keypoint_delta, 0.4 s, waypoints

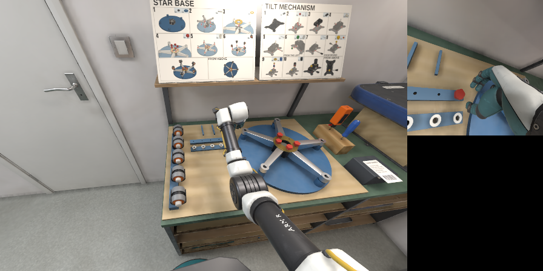R 171 519 607, 0 100 -1, 31 1 95, 32, tips 15 23 124, 24 70 125, 7 70 125, -10 40 66, -22 39 60. Base. Head -13 35. Camera 607, 2 67 74, 100 -3 0

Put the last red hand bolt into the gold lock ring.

R482514506506500504495500498t500500500i500500500m500500500r500500499l500500500 B500500500
